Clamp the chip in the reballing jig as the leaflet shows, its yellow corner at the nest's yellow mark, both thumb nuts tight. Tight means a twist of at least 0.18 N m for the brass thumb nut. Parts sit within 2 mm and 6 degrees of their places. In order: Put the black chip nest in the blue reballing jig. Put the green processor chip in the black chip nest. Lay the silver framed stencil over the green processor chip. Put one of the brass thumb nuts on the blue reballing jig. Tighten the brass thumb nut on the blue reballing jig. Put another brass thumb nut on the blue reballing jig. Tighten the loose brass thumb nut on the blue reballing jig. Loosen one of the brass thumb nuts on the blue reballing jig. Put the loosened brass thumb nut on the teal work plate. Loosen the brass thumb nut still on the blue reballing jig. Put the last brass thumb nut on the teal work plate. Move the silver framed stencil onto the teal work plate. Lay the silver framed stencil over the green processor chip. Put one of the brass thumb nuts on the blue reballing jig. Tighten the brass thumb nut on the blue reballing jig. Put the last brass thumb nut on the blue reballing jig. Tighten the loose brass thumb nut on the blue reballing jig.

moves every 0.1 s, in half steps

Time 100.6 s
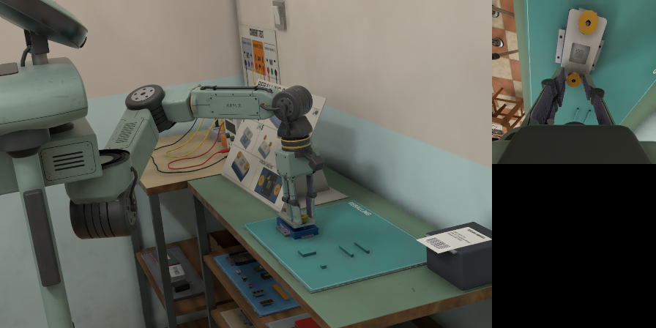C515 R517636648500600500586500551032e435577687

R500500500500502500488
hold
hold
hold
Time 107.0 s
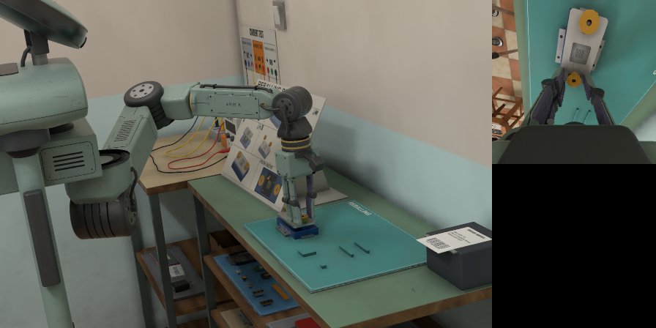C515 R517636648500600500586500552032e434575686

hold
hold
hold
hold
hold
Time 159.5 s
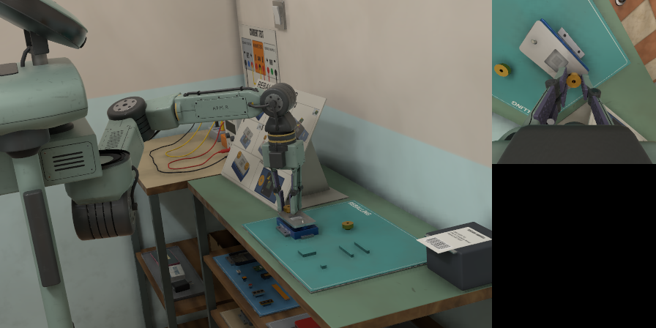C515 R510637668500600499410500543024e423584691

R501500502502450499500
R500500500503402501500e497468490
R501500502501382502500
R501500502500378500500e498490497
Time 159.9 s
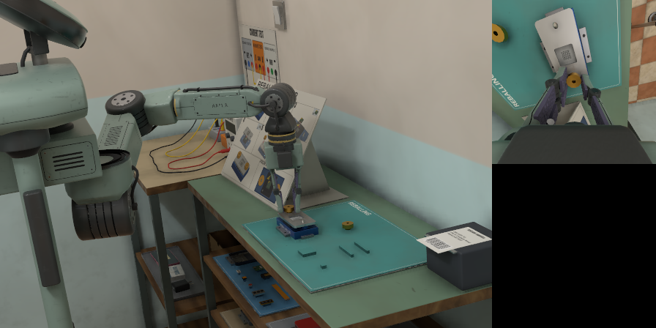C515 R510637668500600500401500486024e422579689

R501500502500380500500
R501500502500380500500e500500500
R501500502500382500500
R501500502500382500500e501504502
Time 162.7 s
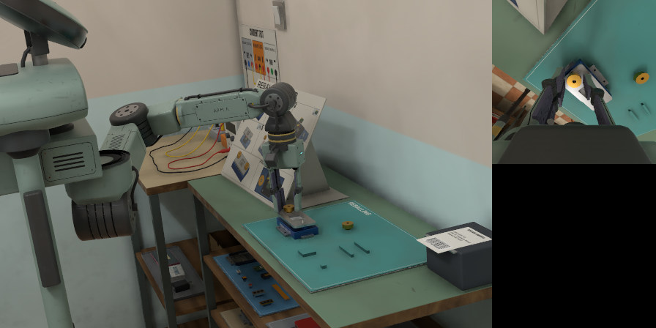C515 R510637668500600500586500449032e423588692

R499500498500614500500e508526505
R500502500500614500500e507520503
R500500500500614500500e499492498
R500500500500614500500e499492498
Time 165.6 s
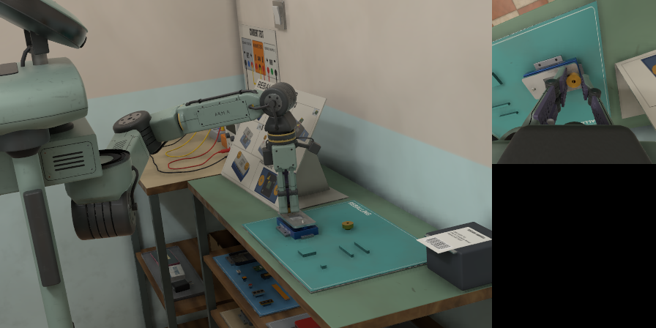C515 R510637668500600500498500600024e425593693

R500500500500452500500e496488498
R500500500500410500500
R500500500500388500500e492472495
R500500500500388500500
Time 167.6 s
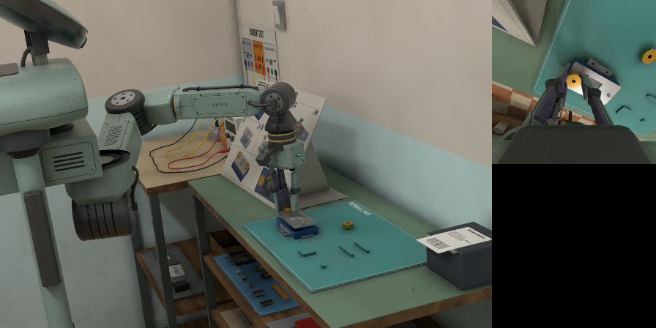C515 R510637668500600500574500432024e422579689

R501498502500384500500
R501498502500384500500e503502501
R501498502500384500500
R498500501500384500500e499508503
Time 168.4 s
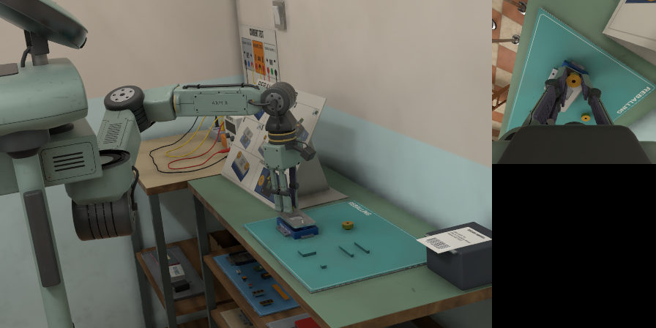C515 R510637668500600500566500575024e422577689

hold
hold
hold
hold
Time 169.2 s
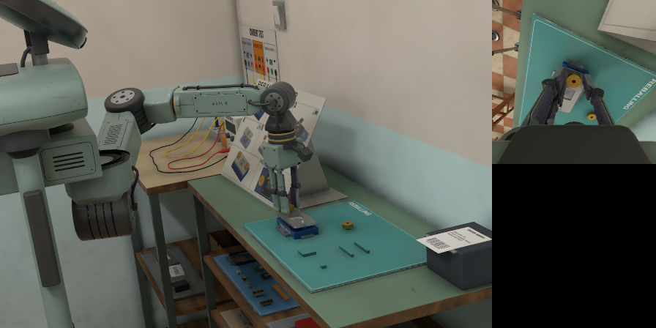C515 R510637668500600500582500558032e422578689

R500500500500612500500e504534511
R500500500500616500500
R502500499500614500500e507528508
R502500499500616500500
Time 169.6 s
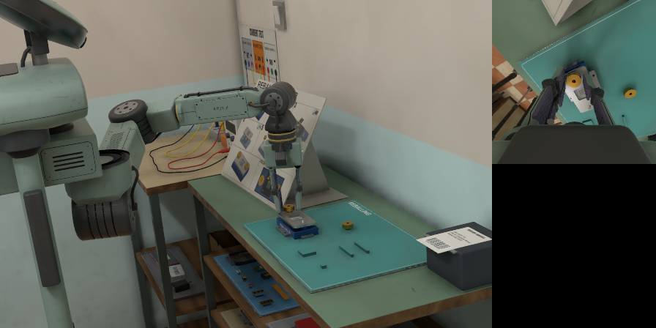C515 R510636668500600500597500477032e423586691

R500500500500616500500
R500500500500618500500e506528506
R500502500500616500500
R500500500500616500500e502496499
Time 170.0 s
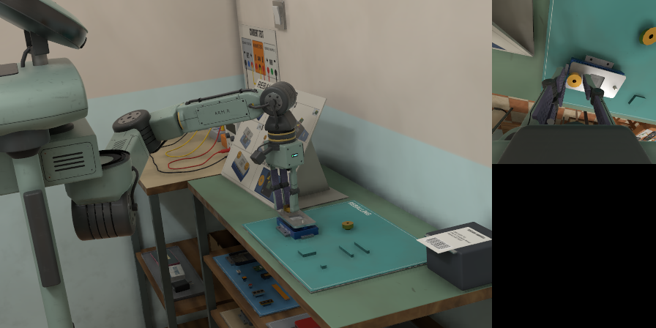C515 R510637668500600500545500411032e424592693

R499500498500616500500e499490498
R499500498502614499500
R500500500500618500500e500500500
R500500500500618500500e498484497
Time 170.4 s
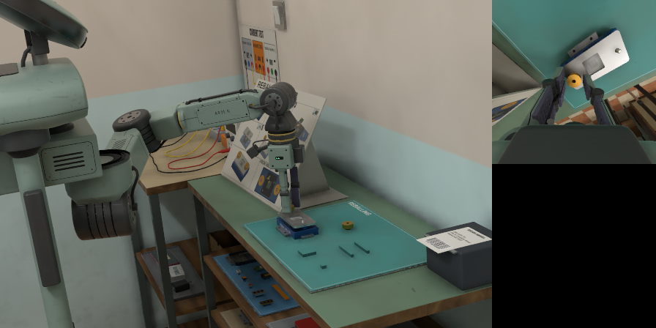C515 R510637668500600500472500404032e424592693

R498498501500614500500
R500500500500612500500e500500500
R501502502500616500500e499490498
R500500500500616500500
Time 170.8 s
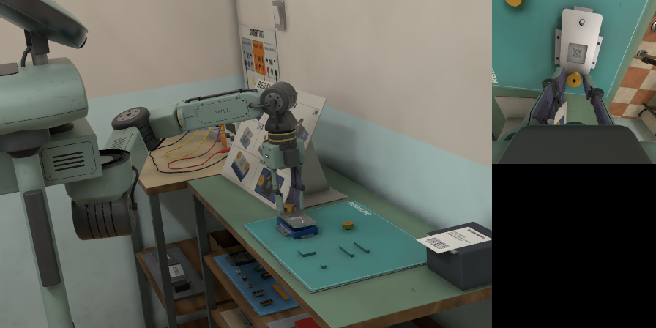C515 R510636668500600500406500467032e424590692

R500500500500618500500e503506501
R500502500500616500500e496490498
R498500501500614500500e497496499
R500498500500616500500e501506502
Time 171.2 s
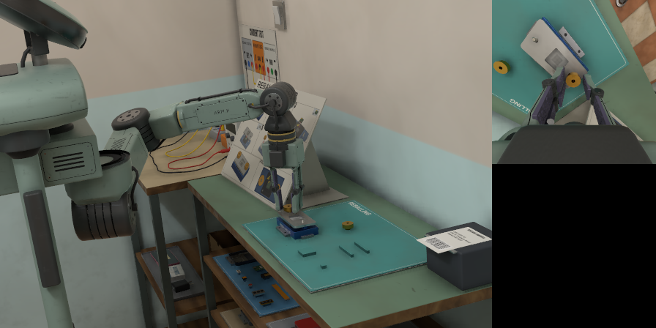C515 R510636668500600500413500549032e424591692

R500500500500618500500e497494499
R500500500500618500500e502498499
R500500500500616500500e504514502
R503500501500608500500
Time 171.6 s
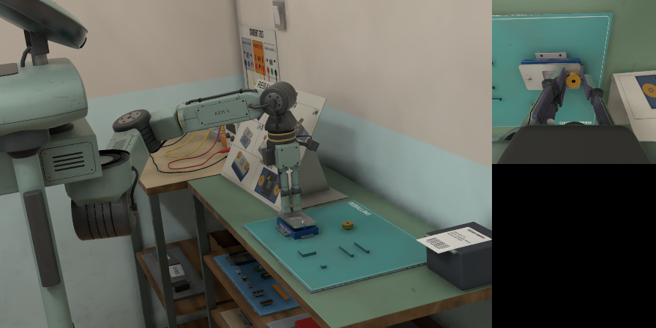C515 R510636668500600500471500596032e425592693

R500500500500568500500
hold
hold
hold
R500500500500500500489
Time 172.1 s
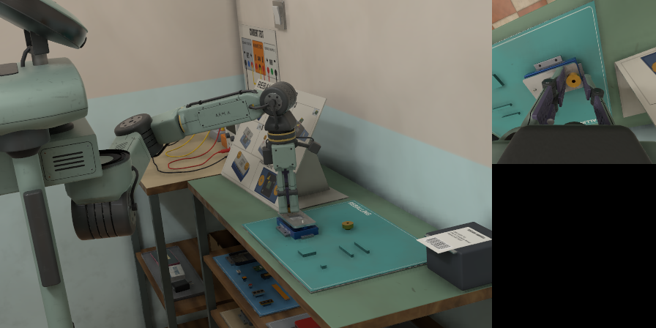C515 R510636668500600500501500600032e425595693

hold
hold
hold
hold
hold
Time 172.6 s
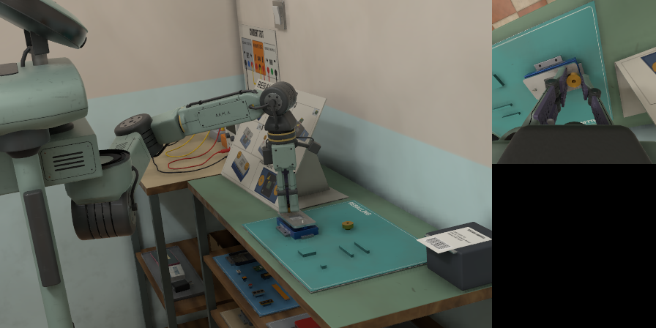C515 R510636668500600500501500600024e425595693

R500500500500474500500e495488499
R500500500500428500500
R500500500500398500500e491474496
R500500500500386500500
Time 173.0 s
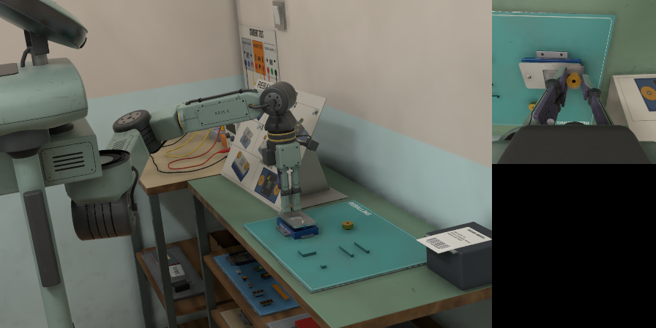C515 R510636668500600500457500590024e424591693

R500500500500386500500e490470494
R500500500500386500500
R500500500500384500500e495466491
R501500502500384500500
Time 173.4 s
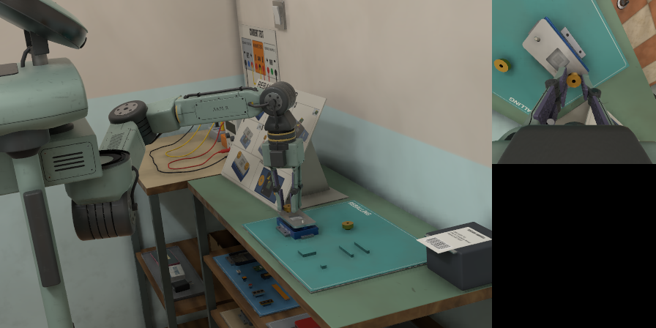C515 R510636668500600500404500527024e423585691

R501500502501386502500e496462489
R500500500501386502500
R500500500503386501500e498486497
R500500500502384499500
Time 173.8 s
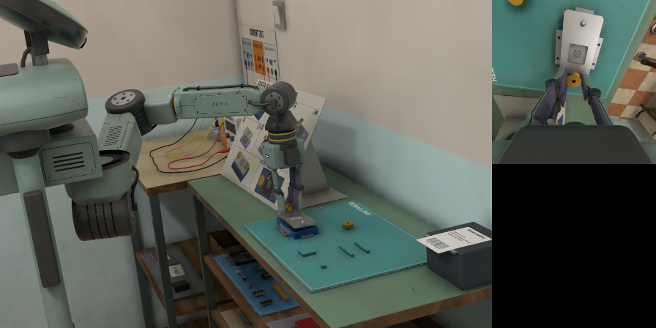C515 R510636668500600500416500445024e422579689

R500500500500386500500
R499500503500386500500e500502500
R499500503500382500500
R500500500500382500500e499508503
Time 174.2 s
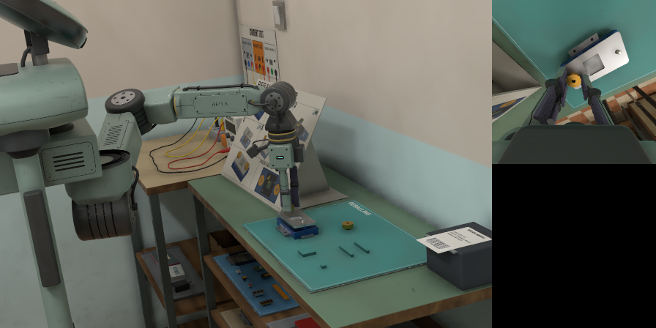C515 R510636668500600500485500401024e422578689

R500500500500382500500
R500500500500386500500e501504502
R498500501500384500500
R498500501500386500500e500500500
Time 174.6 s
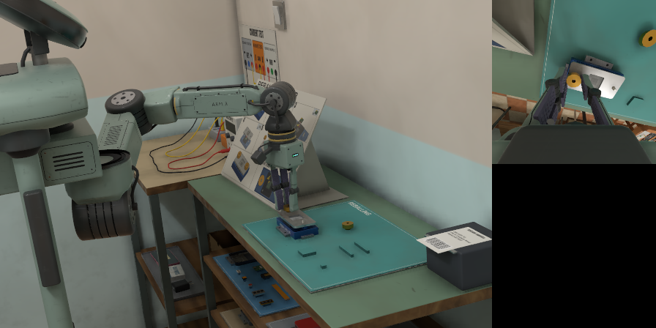C515 R510636668500600500566500425024e422579689

R498500501500384500500e501508502
R500500500500386500500
R500500500500384500500e500500500
R498500501500386500500
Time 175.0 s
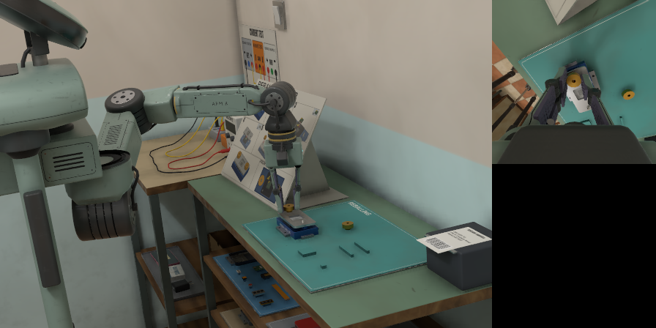C515 R510636668500600500600500501024e422579689

R498500501500386500500e498490497
R498500501500386500500e501504502
R500500500500412500510
R500500500500458500508
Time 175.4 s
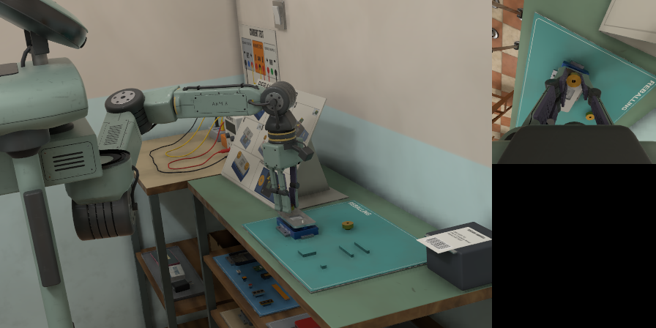C515 R510636668500600500574500567025e422578689

hold
hold
R500500500500526500500
R500500500500572500500
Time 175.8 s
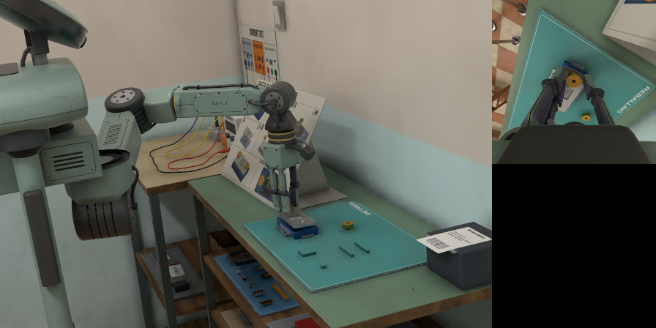C515 R510636668500600500568500573032e422579689

R500500500500604500500e506534510
R500502500500612500500
R500500500500616500500e507530508
R502500499500614500500
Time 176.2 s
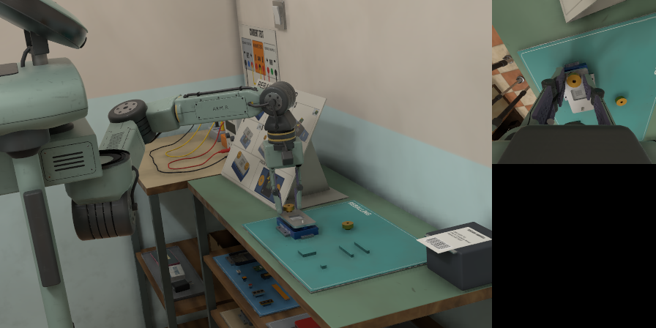C515 R510636668500600500600500497032e423586691

R502500499500614500500e510528506
R500502500501616502500
R500500500500616500500e507518503
R500500500500614500500e499492498
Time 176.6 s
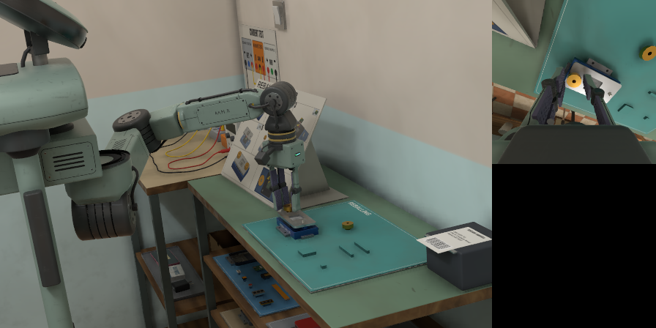C515 R510636668500600500563500422032e425592693

R500500500500616500500e499492498
R499500498500616500500
R500500500500614500500e502496499
R500502500500616500500e499490498
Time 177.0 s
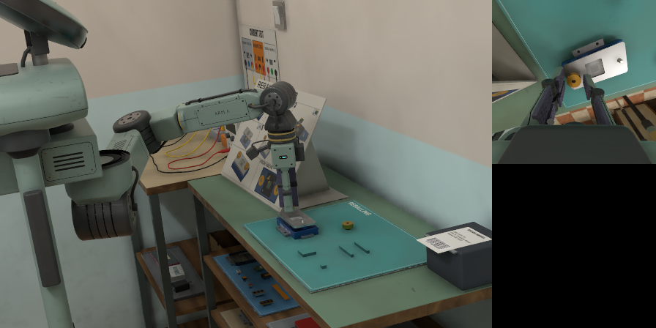C515 R510636668500600500482500402032e424591693

R498500501500614500500
R500500500500616500500e497496499
R500502500500614500500e498484497
R497500499500614500500
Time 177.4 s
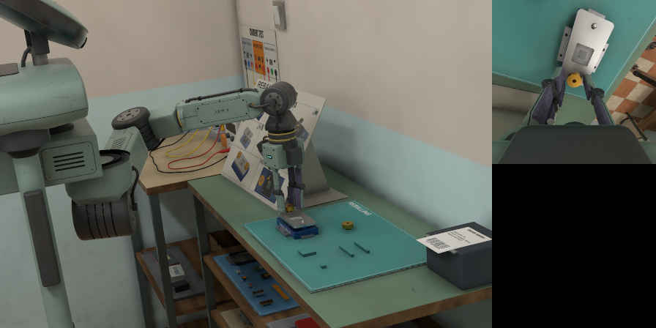C515 R510636668500600500415500448032e424590692

R500500500500616500500e500500500
R501500502500614500500e501488497
R500498500500616500500
R500500500500616500500e498502501
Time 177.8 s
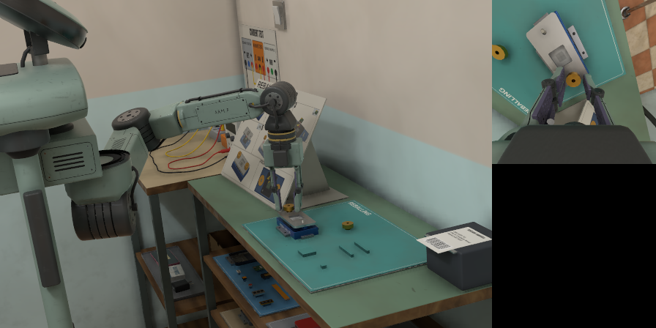C515 R510636668500600500405500531032e425592693

R500502500500616500500e496486498
R498500501500614500500
R500500500500616500500e505522504
R503502501500614500500
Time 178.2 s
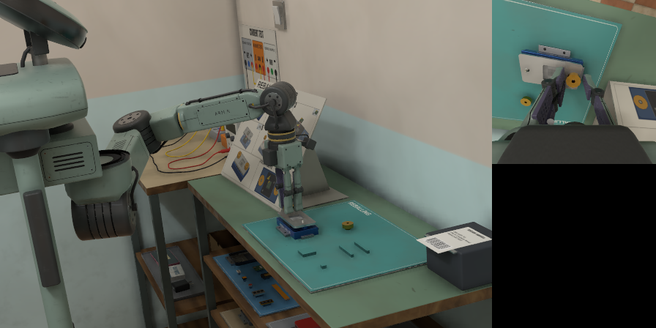C515 R510636668500600500452500588032e425593693

R500500500500588500500e504518502
R500500500499542498500
R500500500500512500500
R500500500
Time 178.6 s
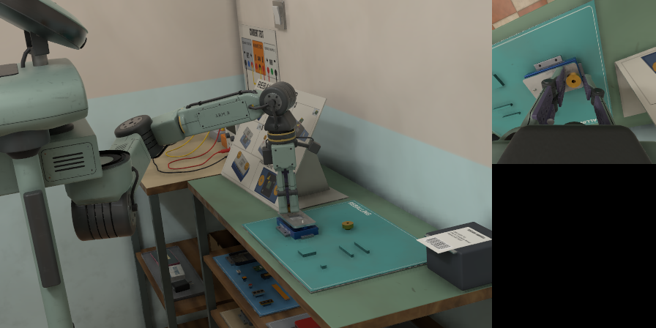C515 R510636668500600500501500600032e425596693

hold
R500500500500500500488
hold
hold
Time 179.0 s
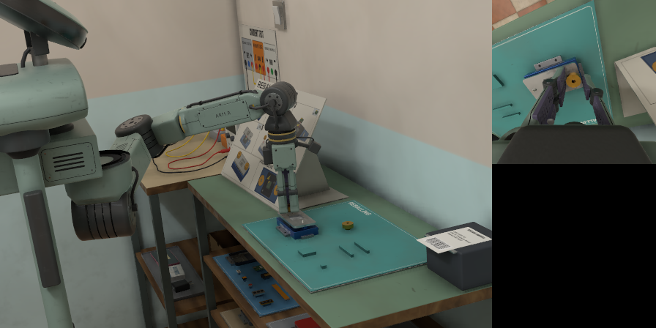C515 R510636668500600500502500600027e425595693

hold
hold
hold
R500500500500474500500
R500500500500428500500e495484499
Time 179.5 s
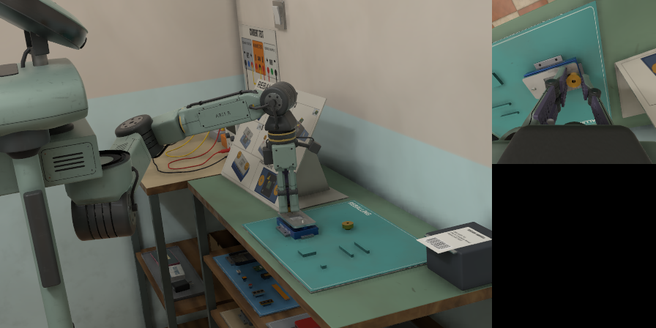C515 R510636668500600500499500600024e425595693

R500500500500398500500e489474497
R500500500500386500500
R500500500500384500500e492474495
R500500500500382500500e491466493
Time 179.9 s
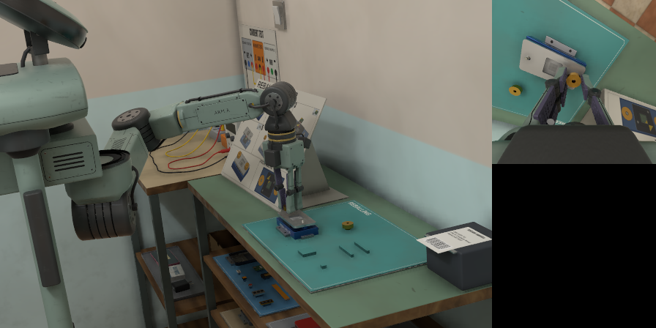C515 R510636668500600500431500572024e424590692

R500500500500386500500
R500500500500388500500e495468491
R500500500501384502500
R500500500501384502500e496462489
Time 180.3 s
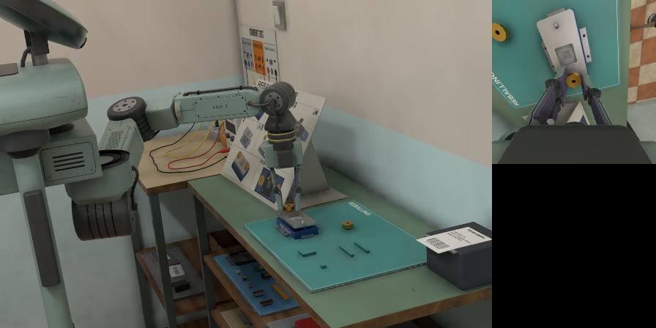C515 R510636668500600500401500486024e423583691

R500500500500382500500
R500500500500386500500e498490497
R501500502501386502500
R501500502501386502500e501492497
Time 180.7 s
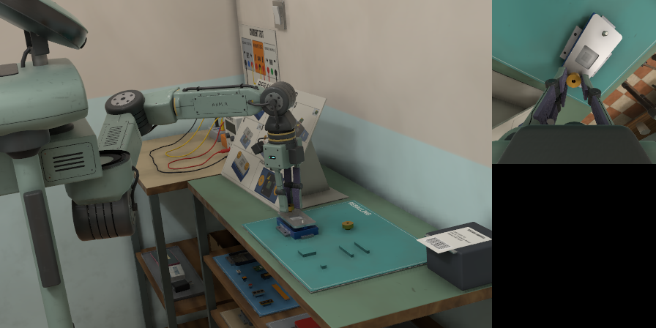C515 R510636668500600500445500416024e422579689

R501500502500382500500e500500500
R501500502500382500500
R501500502502382499500e499506503
R501500502502382499500
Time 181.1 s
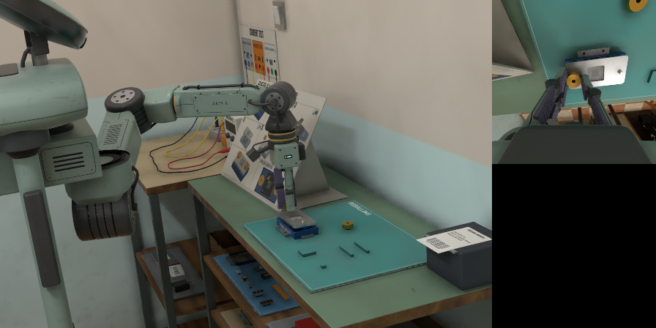C515 R510636668500600500529500404024e422579689

R501500502500386500500e501506502
R499500503500386500500
R499500503500384500500e498502501
R498500501500382500500e501504502
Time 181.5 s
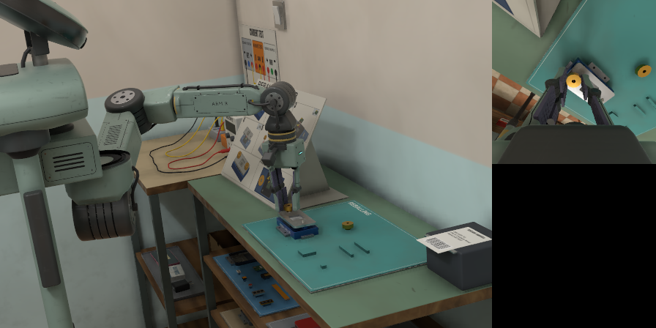C515 R510636668500600500591500459024e422579689

R498500501500384500500
R498500501500384500500e500500500
R498500501500386500500
R498500501500384500500
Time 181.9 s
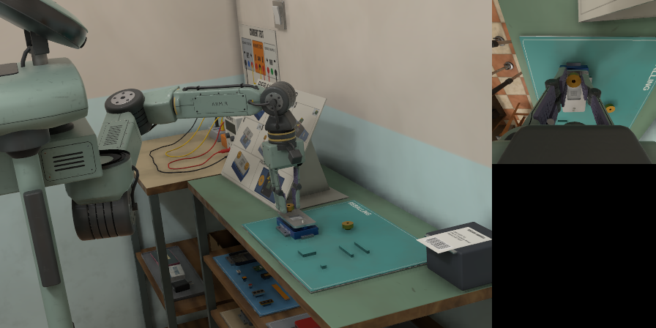C515 R510636668500600500591500541024e422578689

R498500501500408500510
R498500501501454502508
R500500500501488502500
hold
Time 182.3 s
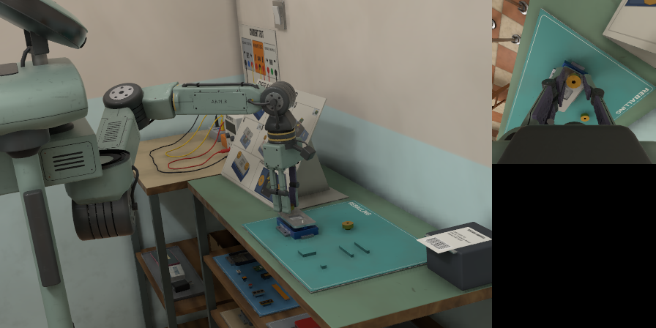C515 R510636669500600500566500575033e422575688

R500500500500526500500
R500500500500572500500e501524509
R500500500500604500500
R502500499500616500500e504534511
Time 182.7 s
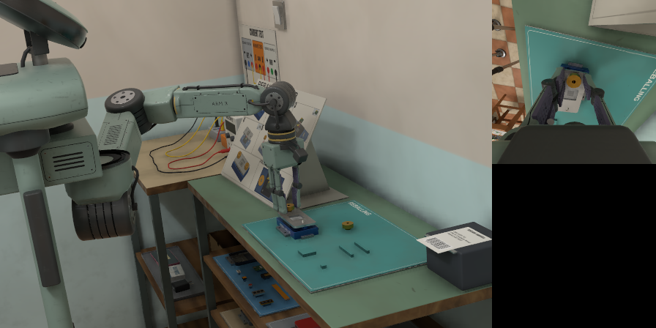C515 R510636668500600500592500539032e422580690

R500500500500616500500
R500500500500618500500e508534509
R500500500500616500500
R500500500500614500500e510528506
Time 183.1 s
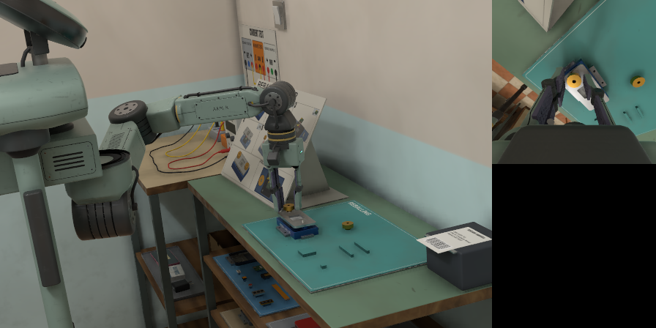C515 R510636669500600500590500456032e423587692

R502502499501616502500
R499500498501616502500e508526505
R499500498500616500500e500500500
R500500500500614500500e499492498
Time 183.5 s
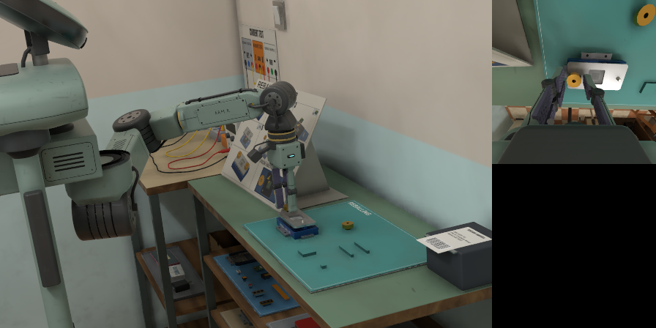C515 R510636668500600500524500403032e424591693

R500500500500614500500e503506501
R500500500500614500500e502498499
R500500500500614500500e499490498
R498500501500614500500
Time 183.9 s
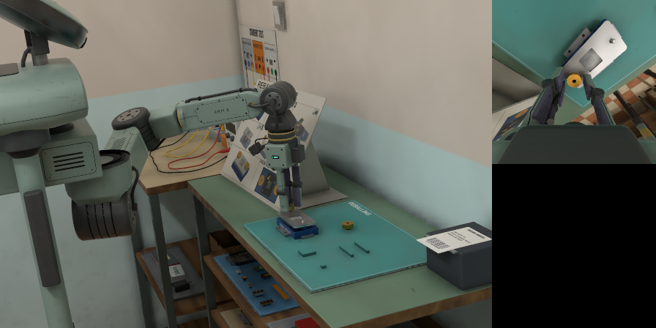C515 R510636668500600500443500418032e424590692

R500500500500616500500e500502500
R500502500500616500500e496488498
R500500500500614500500e500498500
R500500500500614500500e501506502
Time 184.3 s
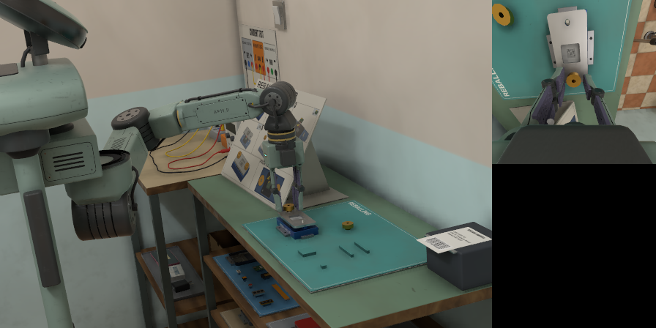C515 R510636668500600500401500488032e424591692

R500500500500616500500e499492498
R498500501500616500500
R498498501500616500500e501510502
R501500502500614500500e499490498
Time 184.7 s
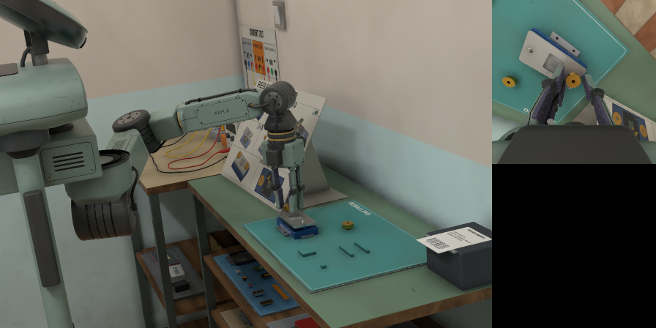C515 R510636668500600500420500560032e424592693

R500500500500614500500e499492498
R500500500500616500500
R502502499500588500500e507520503
R500500500500544500500
